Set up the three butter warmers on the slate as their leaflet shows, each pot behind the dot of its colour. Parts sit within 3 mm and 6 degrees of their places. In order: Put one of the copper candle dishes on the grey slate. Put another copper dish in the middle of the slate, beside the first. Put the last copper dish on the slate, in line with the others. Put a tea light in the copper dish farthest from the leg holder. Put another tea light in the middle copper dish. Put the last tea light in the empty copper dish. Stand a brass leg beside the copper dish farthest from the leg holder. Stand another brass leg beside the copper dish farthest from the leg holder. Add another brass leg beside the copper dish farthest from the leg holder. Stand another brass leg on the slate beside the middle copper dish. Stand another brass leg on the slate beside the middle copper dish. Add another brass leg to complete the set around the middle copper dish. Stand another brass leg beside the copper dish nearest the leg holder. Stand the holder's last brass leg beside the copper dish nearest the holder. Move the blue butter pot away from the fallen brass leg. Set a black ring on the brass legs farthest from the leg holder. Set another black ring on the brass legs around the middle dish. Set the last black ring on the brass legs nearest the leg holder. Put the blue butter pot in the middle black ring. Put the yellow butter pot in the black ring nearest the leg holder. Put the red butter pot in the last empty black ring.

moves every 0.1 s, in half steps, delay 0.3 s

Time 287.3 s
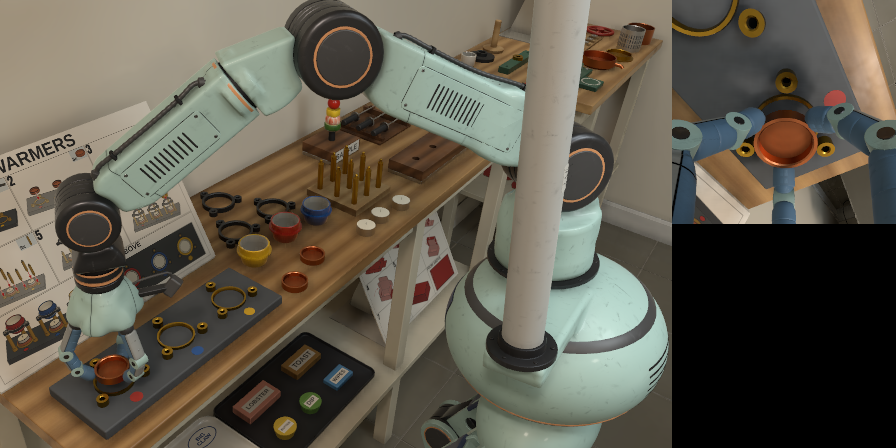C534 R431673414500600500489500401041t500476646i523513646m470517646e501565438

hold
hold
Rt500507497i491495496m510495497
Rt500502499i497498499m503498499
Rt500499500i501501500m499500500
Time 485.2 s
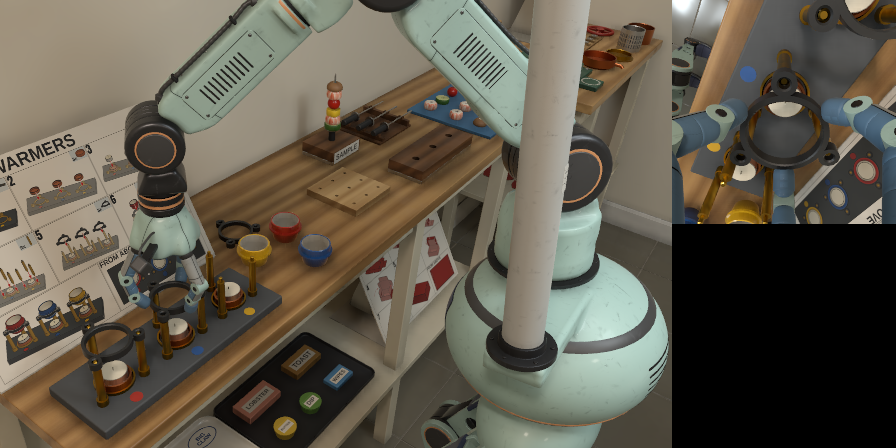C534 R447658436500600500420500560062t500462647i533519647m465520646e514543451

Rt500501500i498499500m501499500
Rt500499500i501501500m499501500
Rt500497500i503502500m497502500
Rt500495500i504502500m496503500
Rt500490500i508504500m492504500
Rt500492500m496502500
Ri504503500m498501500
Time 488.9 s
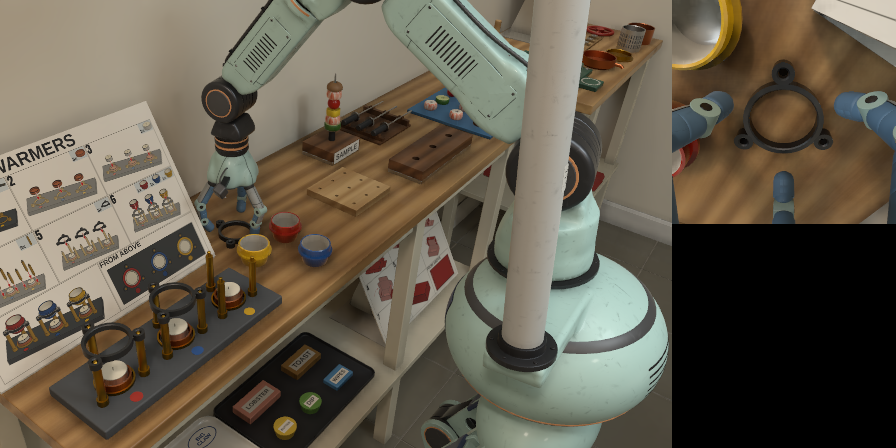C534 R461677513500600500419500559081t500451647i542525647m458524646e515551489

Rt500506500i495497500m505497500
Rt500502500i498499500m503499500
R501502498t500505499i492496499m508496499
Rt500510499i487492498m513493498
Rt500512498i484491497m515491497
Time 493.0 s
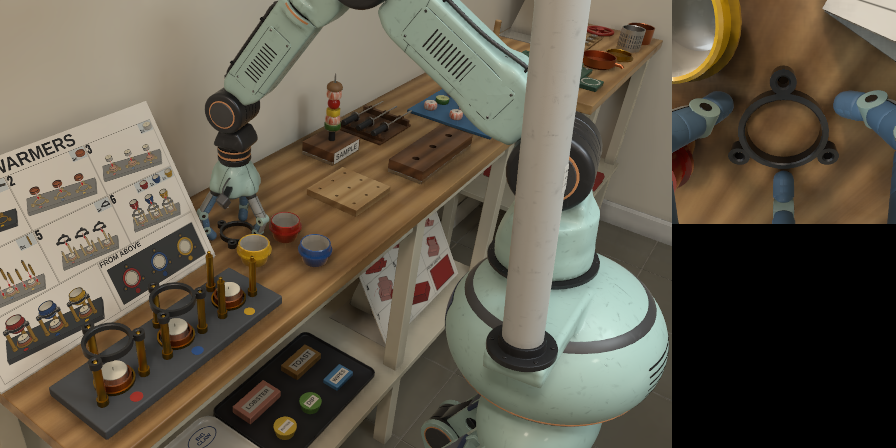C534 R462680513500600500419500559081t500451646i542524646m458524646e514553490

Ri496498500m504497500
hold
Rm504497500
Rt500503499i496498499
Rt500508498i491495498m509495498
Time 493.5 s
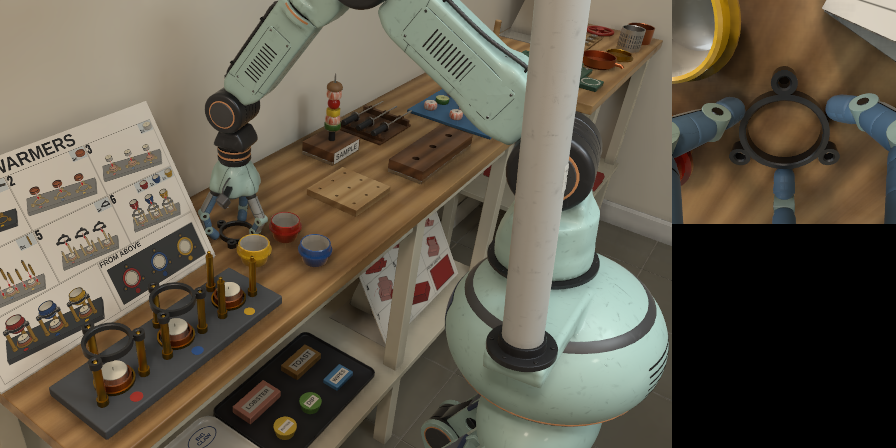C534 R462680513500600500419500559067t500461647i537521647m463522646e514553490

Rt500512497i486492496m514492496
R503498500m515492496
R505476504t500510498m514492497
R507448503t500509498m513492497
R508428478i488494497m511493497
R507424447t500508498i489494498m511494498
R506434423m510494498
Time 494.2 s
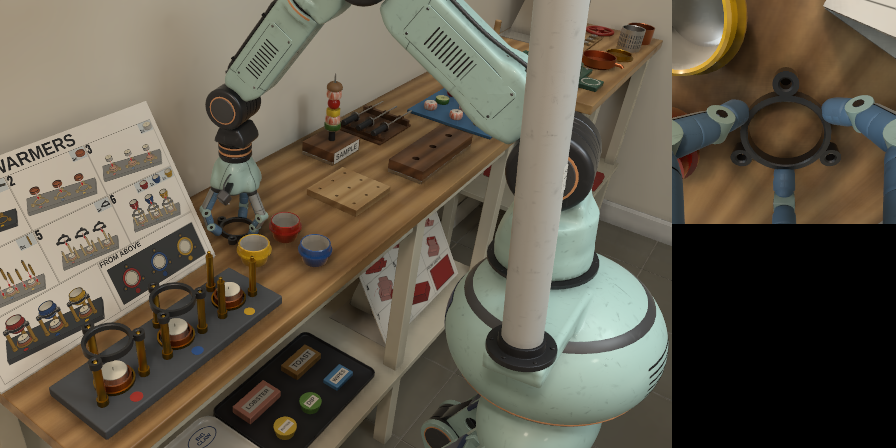C534 R462677513500600500419500559061t500463646i534519646m466520646e515551490

R505444409t500507498i490495498
R504452403m509494498
R505456399t500507499i491495498
R506460397m509495498
R505464396
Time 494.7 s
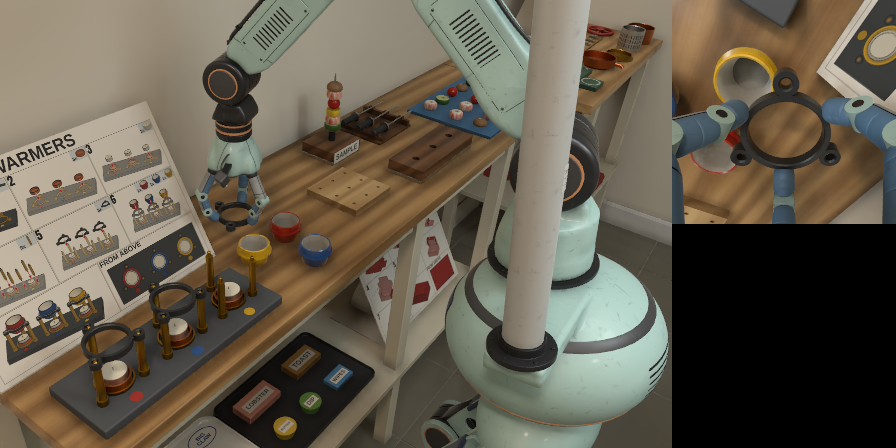C534 R464659495500600501419499559061t500463646i534519646m465520646e523538479

R504474400t500506498i492495498
R505488406t500505499i493496499m507496499
R501512429
R497532456
R497528482
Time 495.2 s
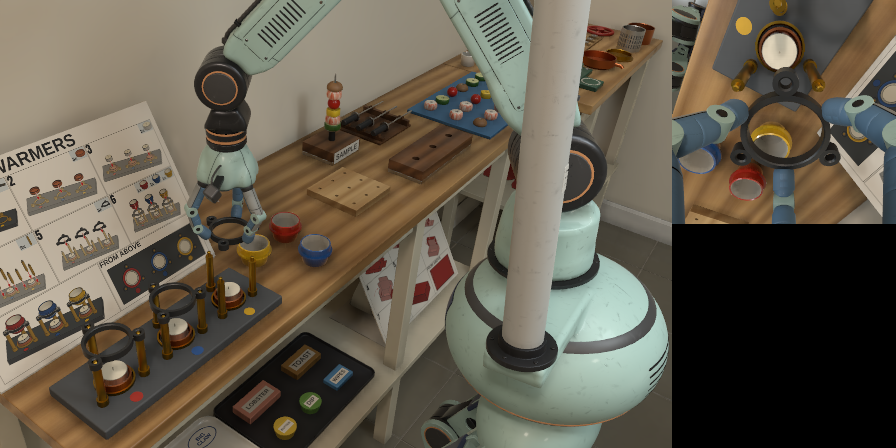C534 R465650468500600501419499559062t500463646i534519646m465520646e529530467

hold
R500500500
Rt500505499i494497499m506497499
R500500500t500504499m505497499
R501506498i495498499
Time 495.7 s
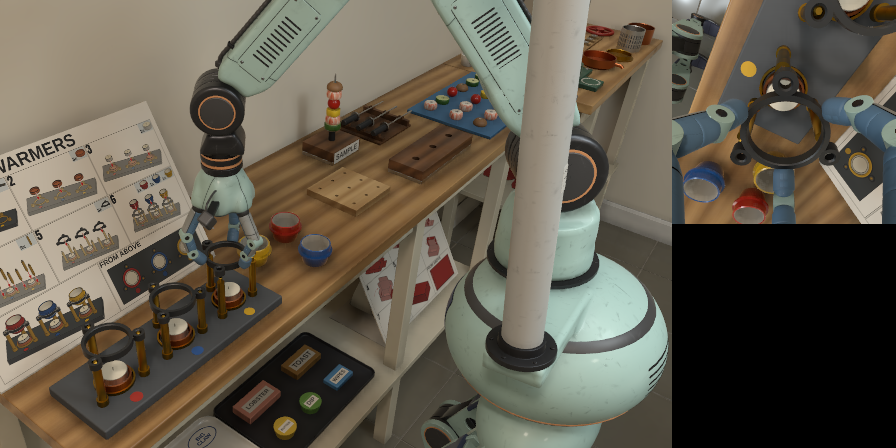C534 R464655460500600500419500559062t500463647i534519647m465520646e526532463

R503512497
R503516497i494497499m506497499
R501518498t500505499
R500512500m507496499
hold
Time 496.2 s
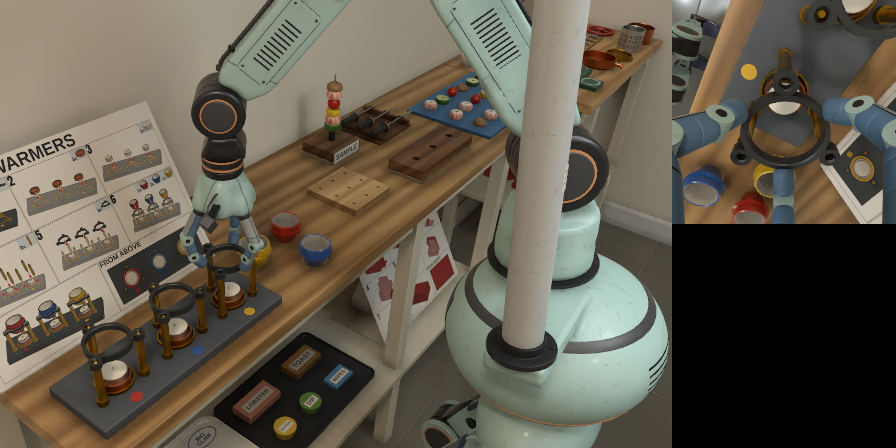C534 R465657459500600500419500559062t500463646i534520647m465520646e526532462

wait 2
Rt500502499i497498499m503498499
Rt500499500i499500500m500500501
Rt500498500i502501500m498501500
Rt500496500i504502500m496502500
Rt500492500i506504500m494504500
Ri505503500m496503500
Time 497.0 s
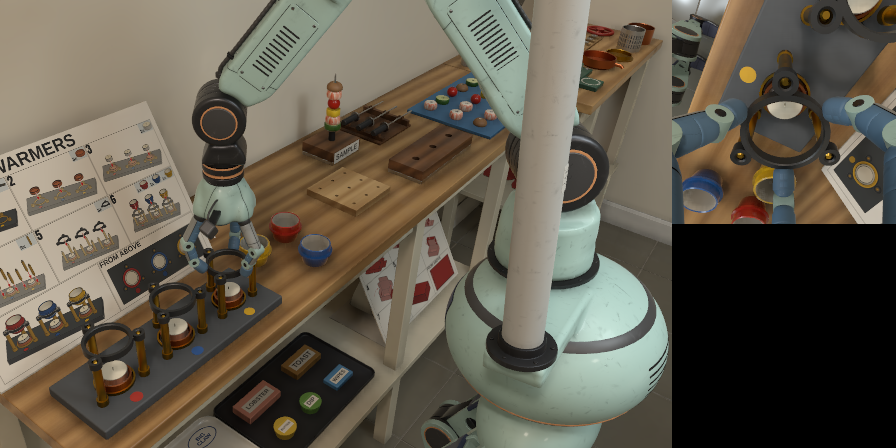C534 R465659459500600500419500559064t500461646i535520647m464520647e525533462

Rt500496500i503502500m499501500
hold
R502490501
R505468504500496500500
R519460521500492500500
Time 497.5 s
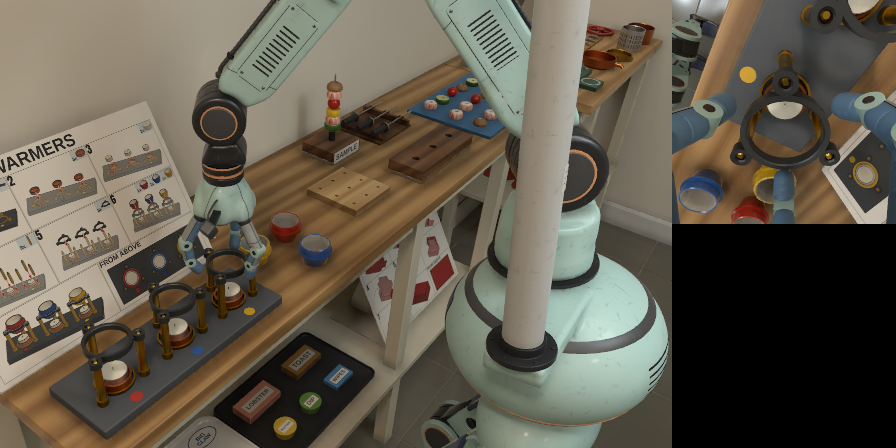C534 R465659459500600500419500559077t500454646i540523647m459524647e525533462

R545470547500488500500
R561486565500484500500
R567498573500484500500
R569506574501484498500
R570508572501484498500
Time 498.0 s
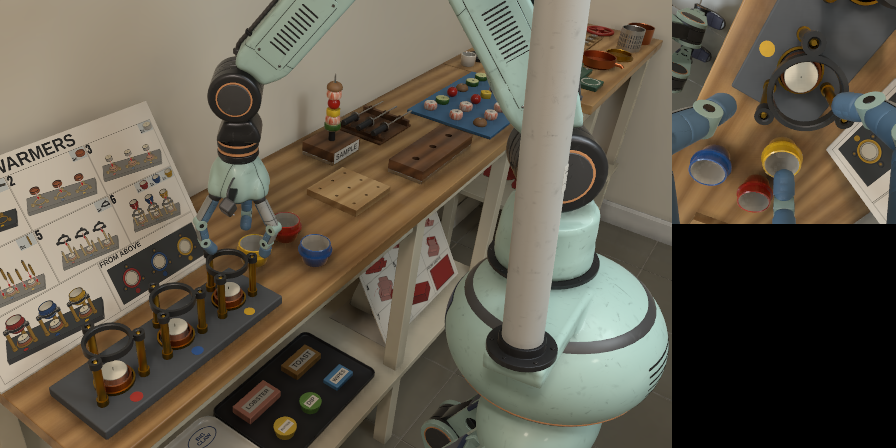C534 R471652466499600500415499553077t500454646i541523647m460523647e532529464

R568512571501484498500
R568516571501484498500
R558528562501484498500
R543548548500486500500
R527558530501488498500
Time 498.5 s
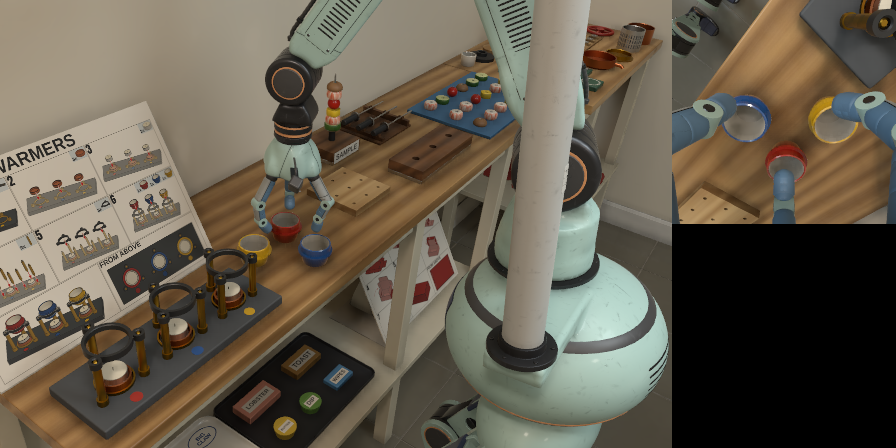C534 R491654485500600500408500540077t500454646i541523647m460523647e542524471

R514556514501490498500
R505540504
R502520501
hold
hold
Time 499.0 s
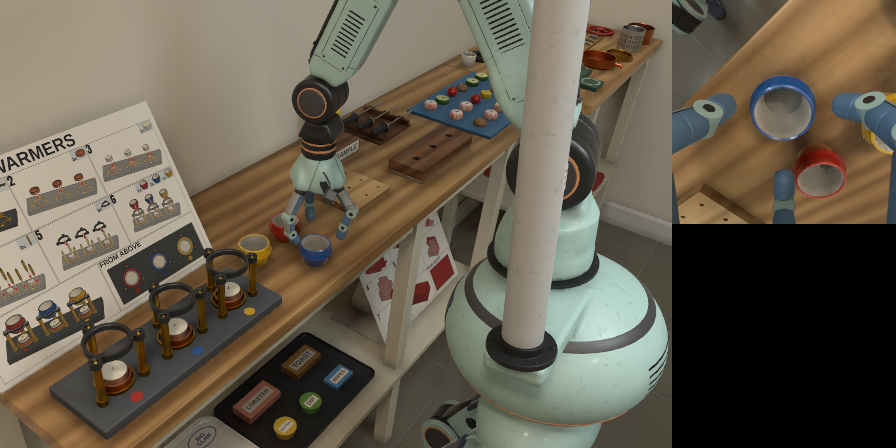C534 R500667494500600499404500529077t500454646i541523647m460523647e538527478

hold
R500508497502508501500t500502500i497498500m503498500
R501518496502516501500t500506499i492496499m508495499
R501524498500514500500t500502500i497498500m503498500
R500524500t500507500i492496499m508496499
R500516500t500499500i502501500m498502500
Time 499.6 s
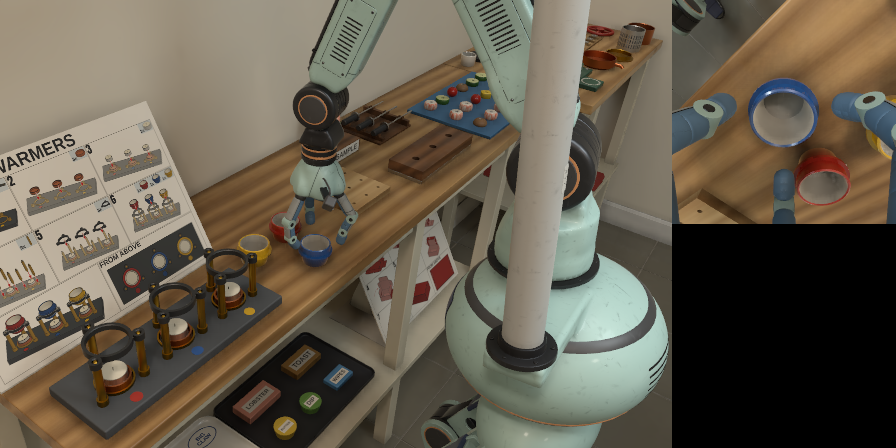C534 R500669494500600500405500531076t500454646i540523647m460523647e536529479

Rt500498500m497502500
hold
hold
Rt500506500i495497500m505497500
Rt500501500i499499500m502499500
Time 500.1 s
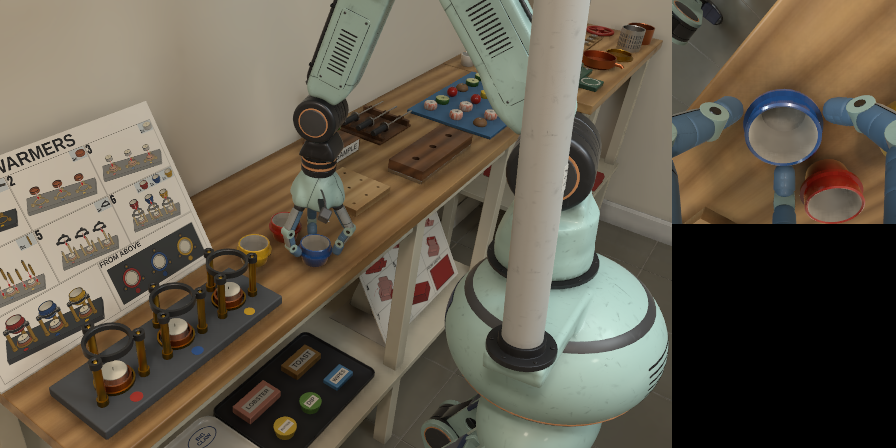C534 R500673494500600500407500537067t500458646i536521646m465521646e532531481

Rt500505499i493496499m507495499
Rt500504500i496498500m504497500
Rm504498500
Rt500503501i497498501m503498501
Rt500504500
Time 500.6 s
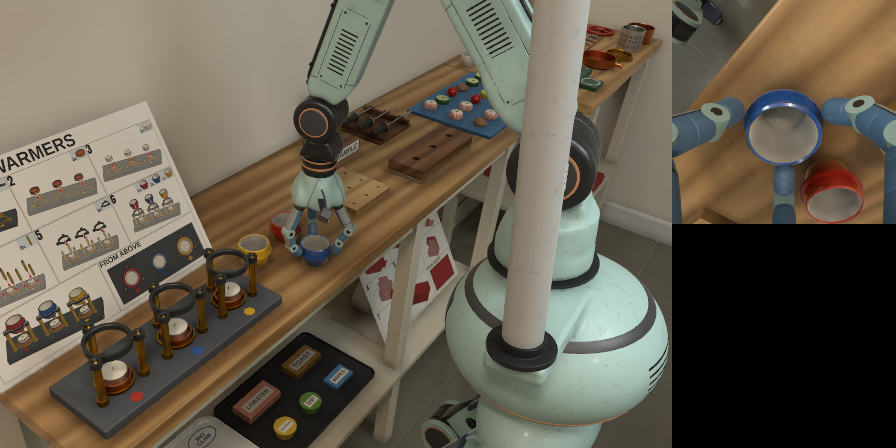C534 R500673494500600500407500537060t500461646i533519646m468519646e533531481

Rt500503499i497498499m504498499
Rt500507498i491495497m510494497
Rt500512497i485491495m516491494
R500496500t500512496i484491494m516491493
R498474499m516491494
R498450496500502500500t500511497m515491494
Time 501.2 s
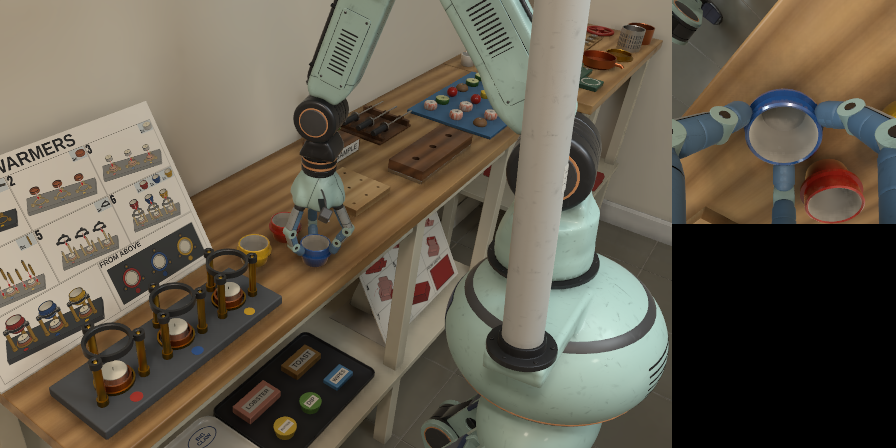C534 R500673494500600500407500537051t500466646i529516646m472516646e533531481

R492426488500506500500
R482414478500508500500t500511497i485493495
R468416464500508500500
R455426451498508499500
R445444437498508499500
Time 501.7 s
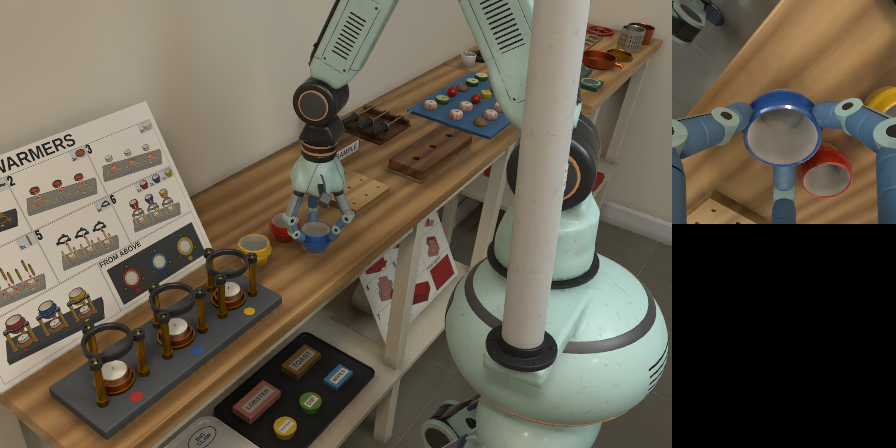C534 R499663493500600500408499538049t500467646i528515646m472516646e540526477

R437462428500506500500i486495496m514491495
R434476426500506500500
R433484424498508499500
R433488424497508500500t500510497m514491495
R434490423499508502500t500509497i488495496m513492495
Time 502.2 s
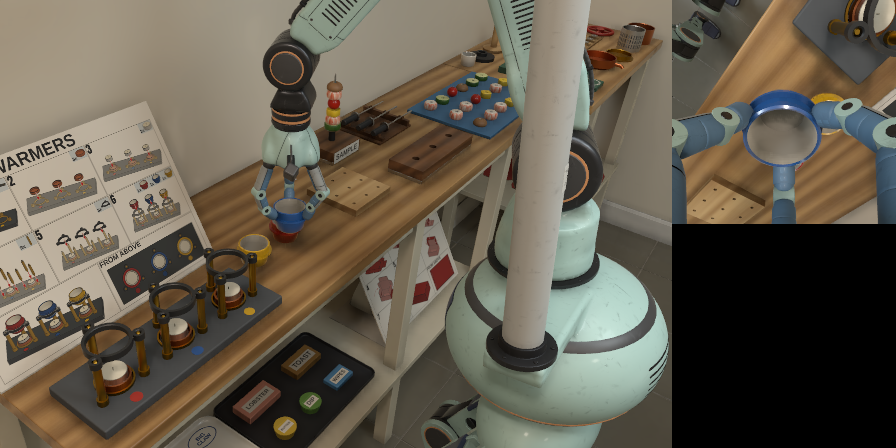C534 R486646479500600501411499545049t500467646i528515646m472516646e546521468

R434490423499508502500i488496496
R434490423499508502500t500508498m512492496
R433490424499508502500i489496497
R433490424500508500500
R437500428500506500500
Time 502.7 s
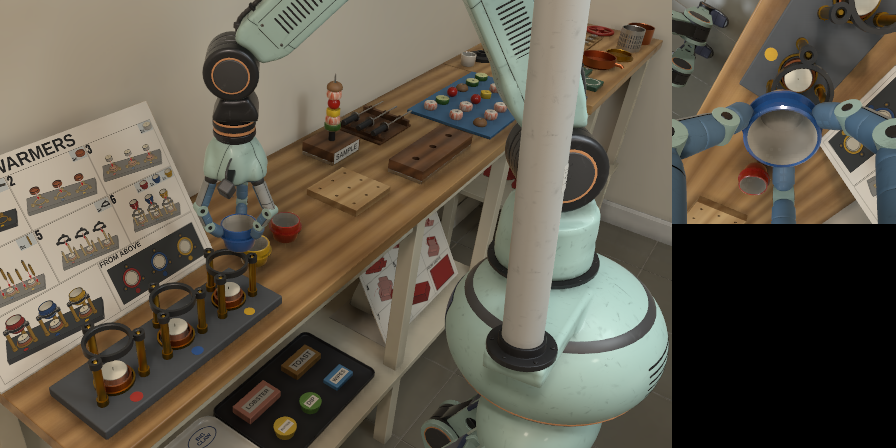C534 R467642458500600501414500552049t500467646i527516646m472516646e535526462

R445514435499506502500
R464530458499506502500
R484540482t500507498i491497497m512494496
R495528496499502502500
R500510500
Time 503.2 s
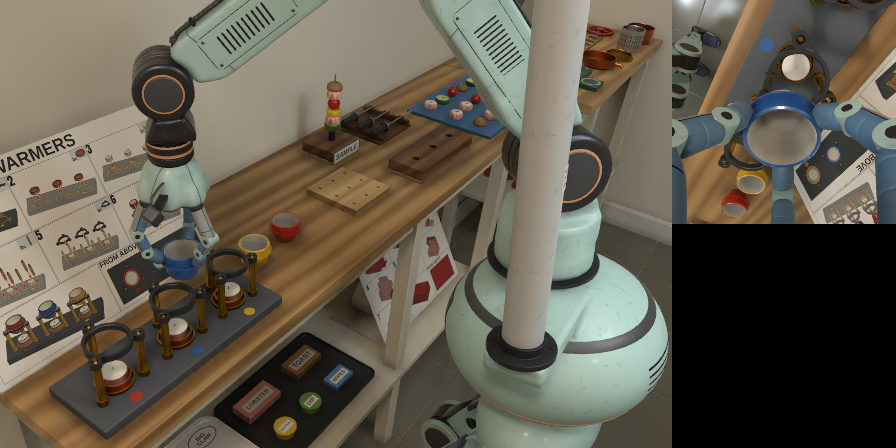C534 R450641438500600501418500558049t500467646i527516646m471516646e523535453

Rm512493496
Ri490496497
R500502500
R499506502
R496512502
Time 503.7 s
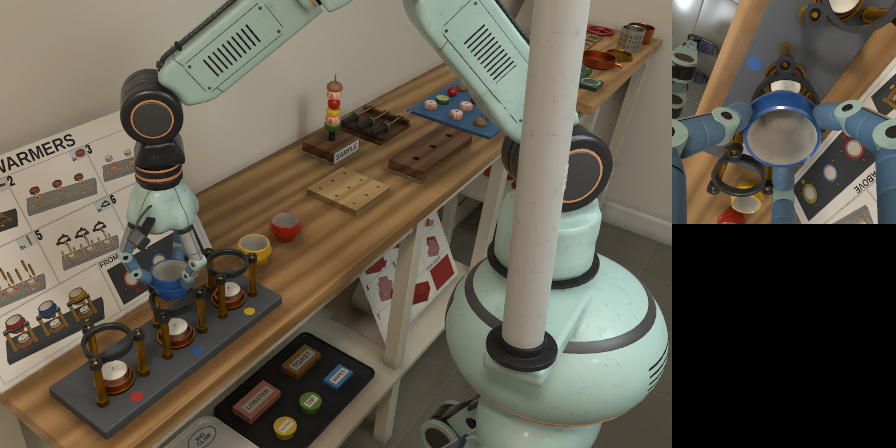C534 R448647436500600501419499559049t500467646i527516646m471516646e519538452

R496520502
R499528502
R500532500
R500530500
R500516500
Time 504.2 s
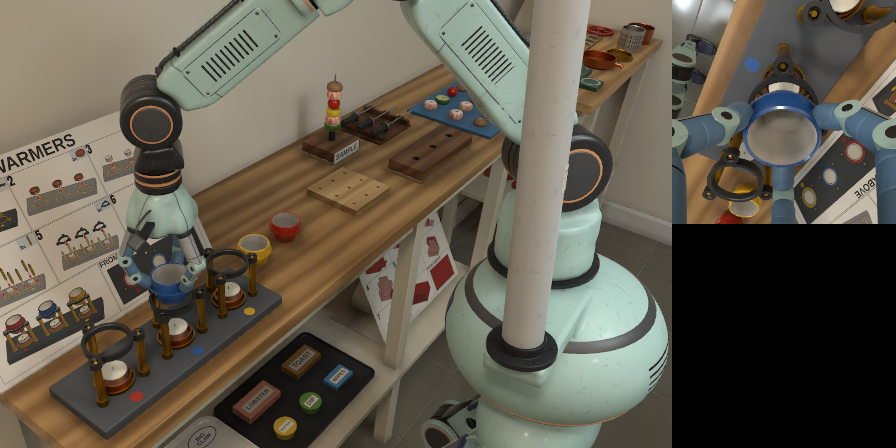C534 R447650436500600501419499559049t500467646i527516646m471516646e518540452

hold
R500500500
hold
Rt500506499i493497498m509495497
Rt500502499i497499499m503498499
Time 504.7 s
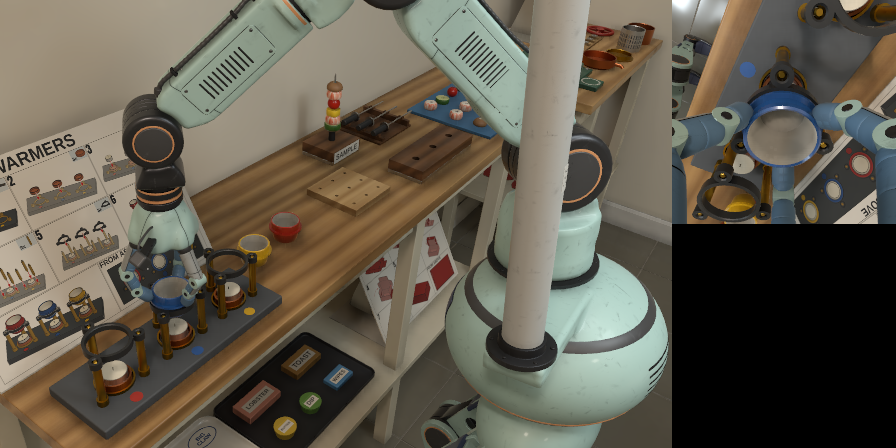C534 R447655436500600501419499559049t500467646i527516646m471516646e515542451

Rt500499500i501501500m499501500
Rt500497500i503502500m497502500
Rt500495500i504503500m496502500
Rt500490500i509505500m492505500
Rt500493500m494504500
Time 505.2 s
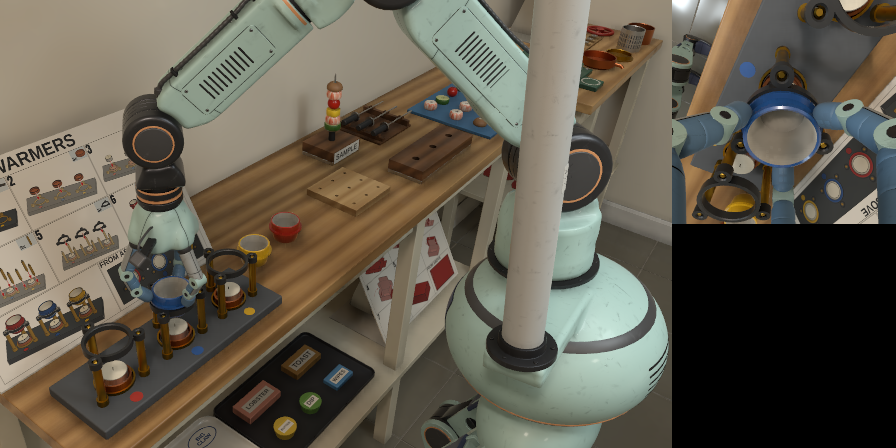C534 R447656436500600501419499559052t500465646i528516646m470517647e515542451

hold
R500498500
R500482500
R503466505
R514460530
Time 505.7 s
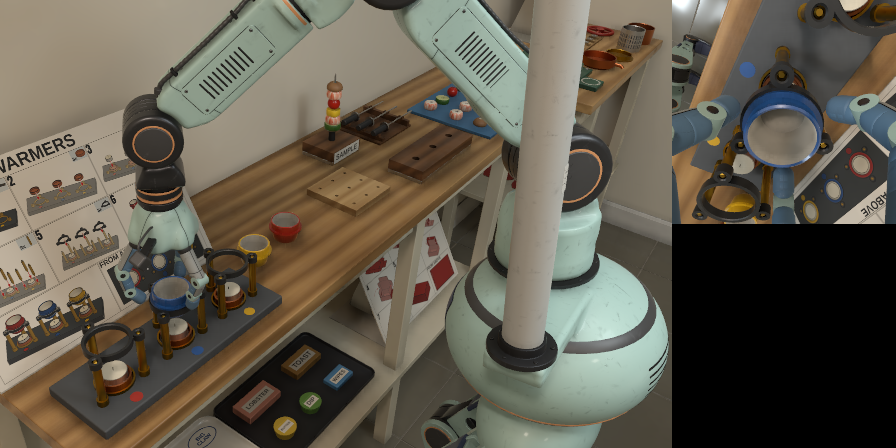C534 R447656436500600501419499559070t500457646i537521646m463521647e515542451

R525464559
R532484581
R540504594
R541514598
R541516598
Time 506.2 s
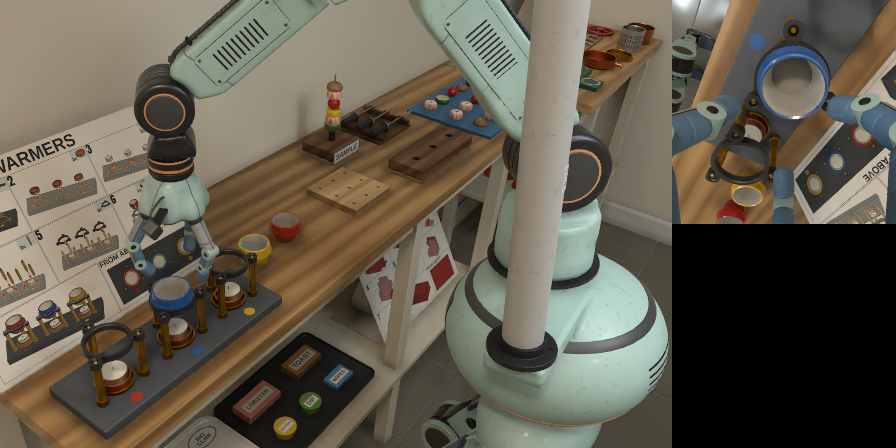C534 R451647445499600500419499559071t500457646i538522646m462521647e521537455

R541516598500500500500
R541516598
R540518594
R538524590
R532542572
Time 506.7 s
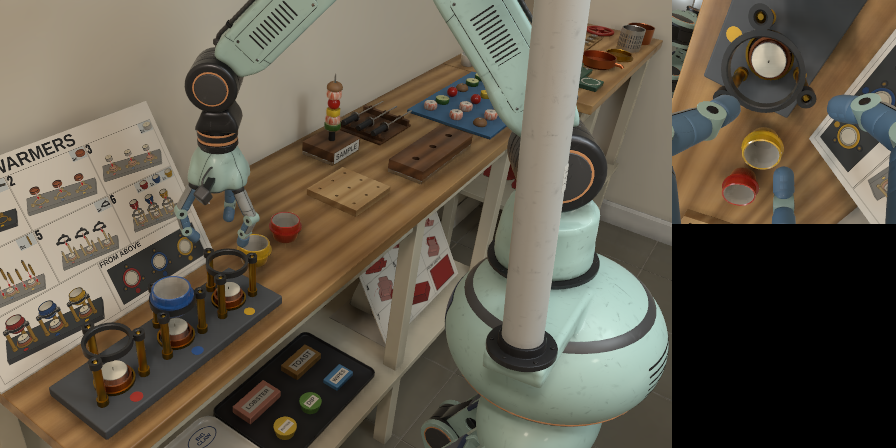C534 R463651471499600500419500559071t500457646i538522646m462521647e527532466

R522558552
R513560529
R506554512
R502532504
R500510500
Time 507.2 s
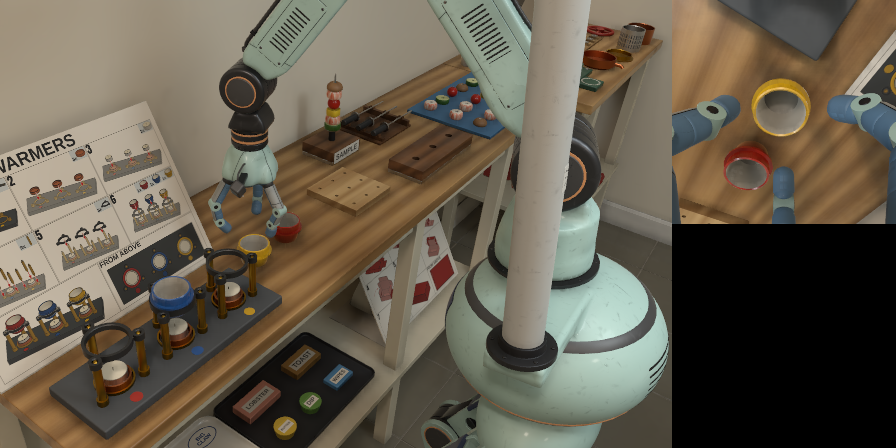C534 R471662491500600500419500559071t500456646i538522646m462521647e527534476

hold
hold
R500510500
R502522501
R502526501
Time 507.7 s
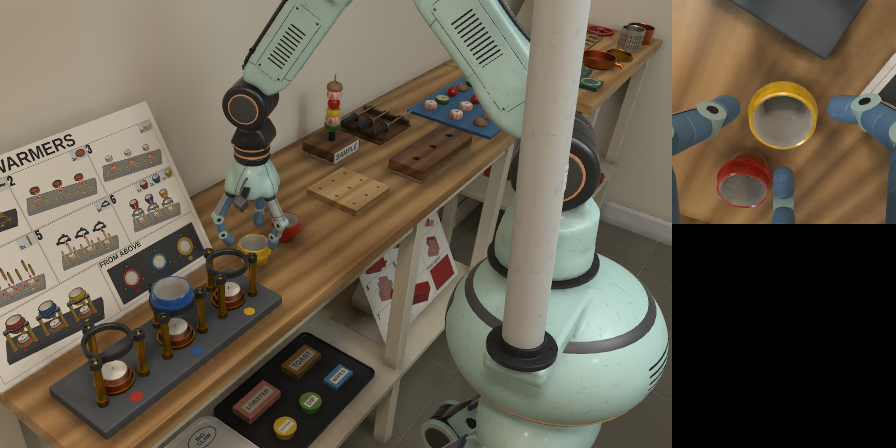C534 R472668491500600500419500559071t500456646i538522646m462521647e524537478

R500522500
R500512500
hold
hold
Rt500505500i495497500m505497500
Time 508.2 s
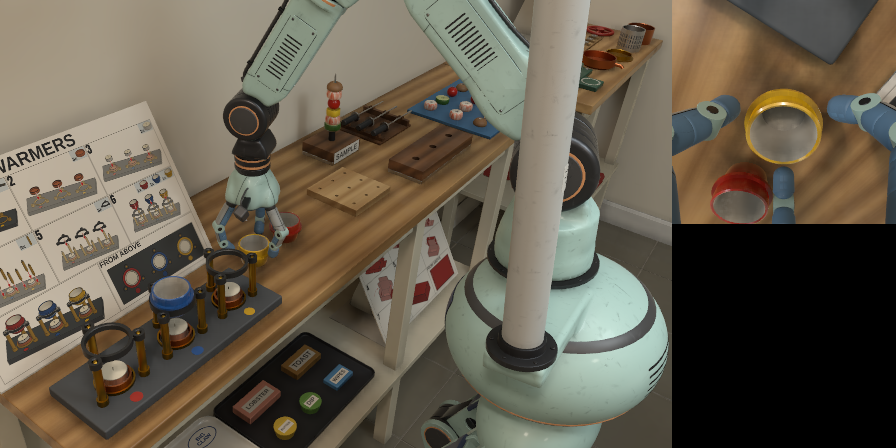C534 R472673491500600500419500559071t500456646i538522646m462521647e521540478

Rt500501500i499499500m502499500
Rt500506499i493496499m508496498
Rt500504500i496498500m504498500
Rm504498501
Rt500503501i497498501m503498501
Rt500504500
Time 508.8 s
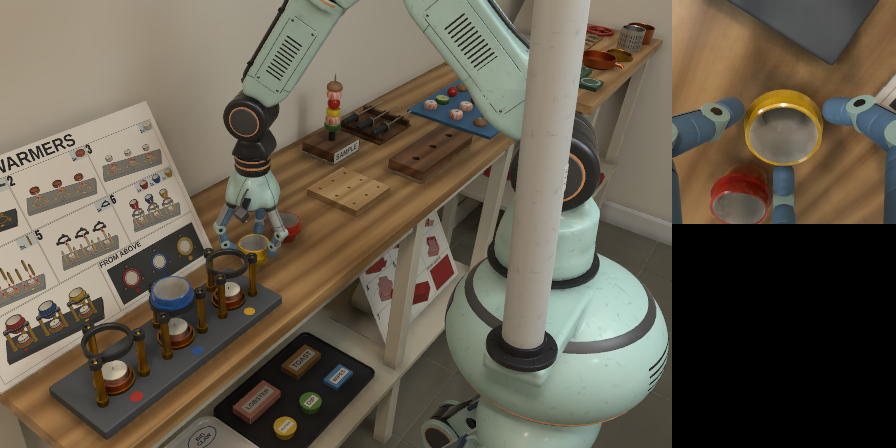C534 R472673492500600500419500559060t500461646i533519646m468519646e521540479

Rt500501500i499500500m501499499
Rt500505499i494496498m508496498
Rt500510497i487493495m514492495
R500496500t500513496i483491494m517490494
R498476499i484492495
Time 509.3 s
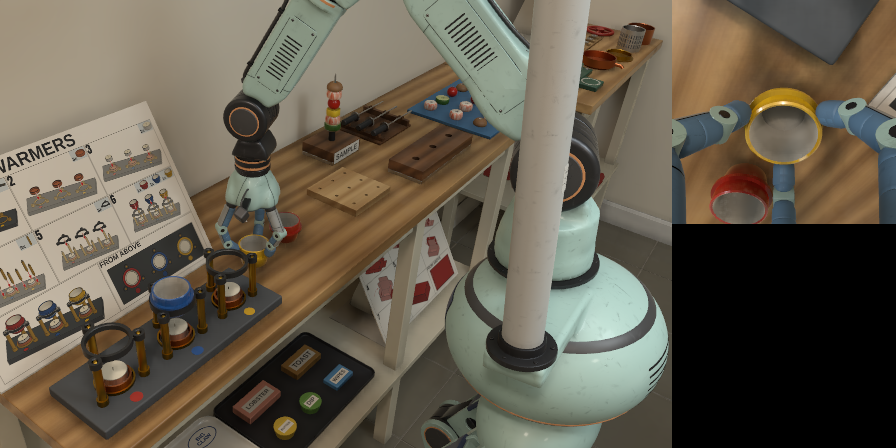C534 R472673492500600500419500559053t500465646i530517646m470517646e521540479

R498450496i485492495
R499424486498502499500
R496408473
R490408456i486491495
R485418439
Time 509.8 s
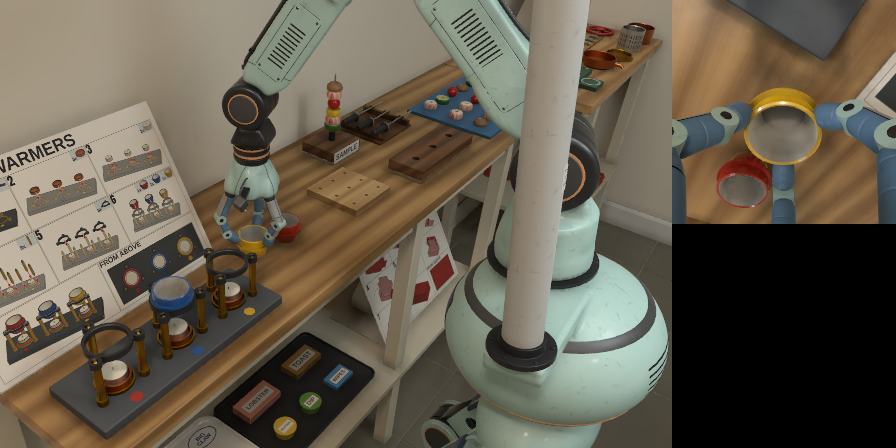C534 R472666491500600500419500559049t500466646i528516646m472516646e524537477

R482434424
R480450414
R478470410
R478490413
R487520440
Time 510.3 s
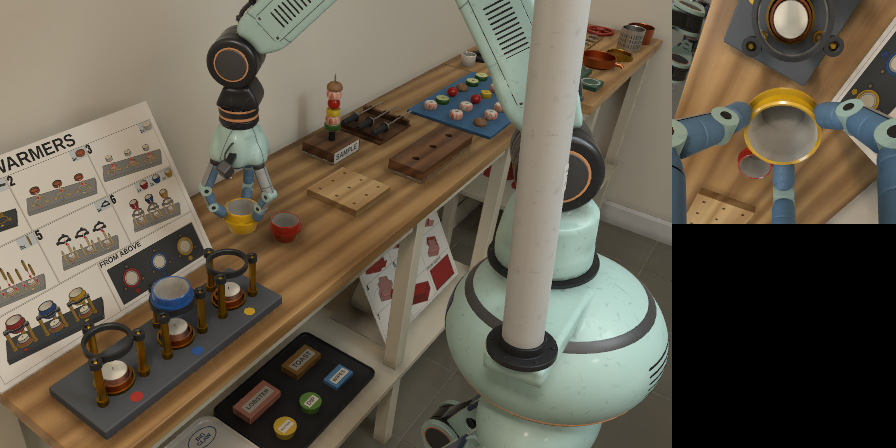C534 R468644475500600500420500560049t500466646i528516646m473516646e535527469

R494538472
R499530492
hold
R502500501
hold
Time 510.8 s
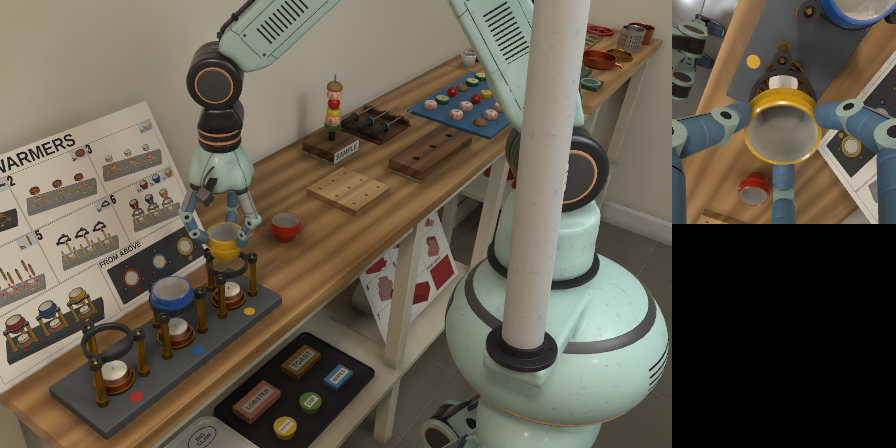C534 R464647460500600500420500560049t500466646i528516646m473516646e531529463

hold
R502506501
R503514503
R502522501
R499528502
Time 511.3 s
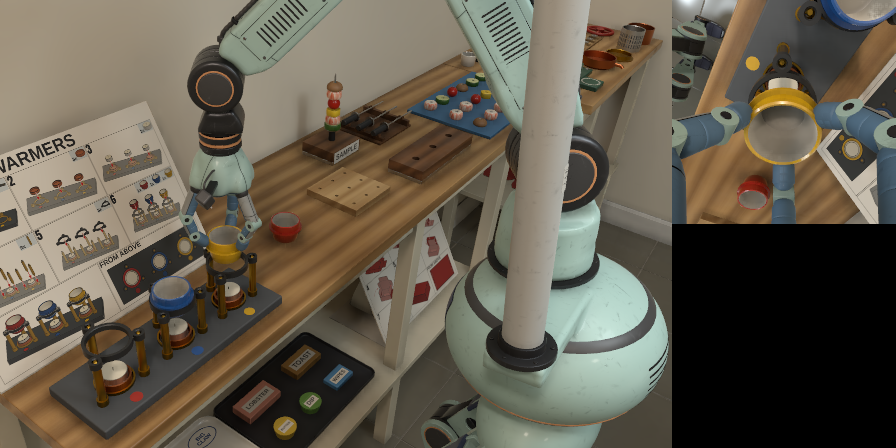C534 R464647460500600500420500560049t500466646i528516646m473516646e531529463

R499530502
R500528500
R501516498
R500504500
hold
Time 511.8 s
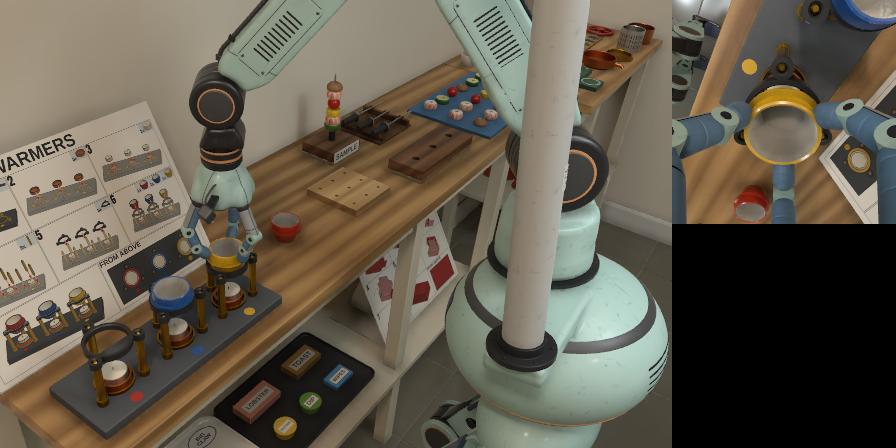C534 R464654460500600499420500560049t500466646i528516646m473516646e527531463

hold
R500500500t500509498i489494497m511492496
Rt500503499i496498499m504497499
Rt500499500i501500500m499501500
Rt500497500i503501500m497502500
Rt500495500i504502500m496502500
Rt500491500i508505500m491505500
Rt500494500
Rm495503500
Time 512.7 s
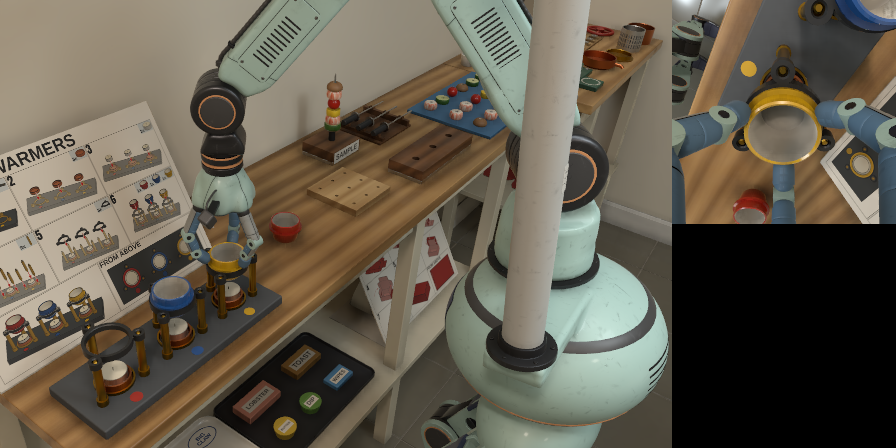C534 R464655460500600500420500560053t500464646i530517646m471517646e526532463

R500498500
R500484500
R502468504
R510458526500496500500
R520462552500494500500
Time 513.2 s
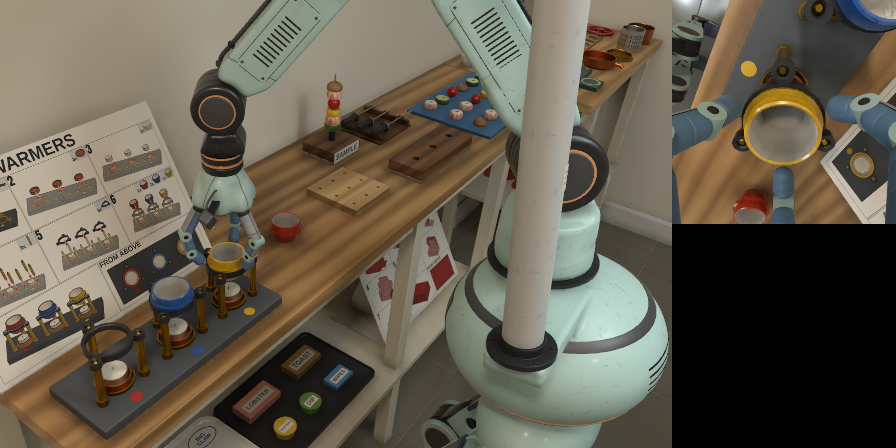C534 R464655460500600500420500560070t500457646i537521646m463521646e526532463

R526482575500492500500
R533506589501492498500
R534516595501492498500
R535516596502492501500
R535514593502494501500
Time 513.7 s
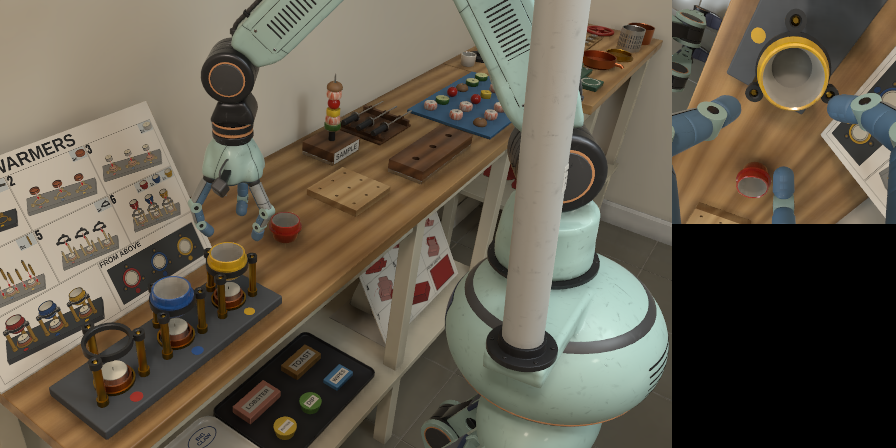C534 R468647470500600499418500557070t500457646i538521646m463521646e534528467

R535516593501494498500
R534522592501492498500
R530528584503492500500
R525544567503494500500
R518558548502494501500
